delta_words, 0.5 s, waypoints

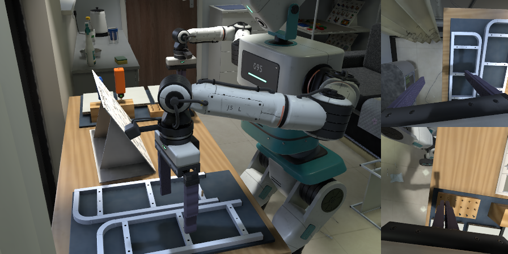R -41 564 1549, 0 100 0, -96 0 -26, 4. L -28 487 623, 0 100 0, -41 0 91, 128. Base. Camera 675, 0 43 90, 100 0 0

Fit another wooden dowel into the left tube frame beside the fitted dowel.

R left 28 up 46 near 178 ccw 3 tipright 1 close 4 L down 1 B500500500
